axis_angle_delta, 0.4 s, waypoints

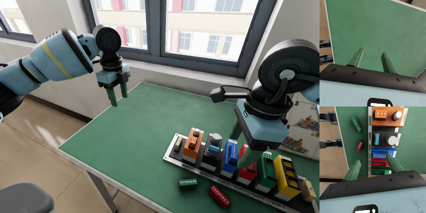R 491 -53 152, -1 2 -100, 97 25 0, 74. L 550 359 147, 1 0 -100, 100 -1 1, 53. Base. Camera 219 37 438, 72 34 -60, 42 -91 0

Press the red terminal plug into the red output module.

right position: -3.9 0.5 -0.1; rotation: 0.00 -0.01 1.00 25.8
left position: 0.0 0.0 0.0
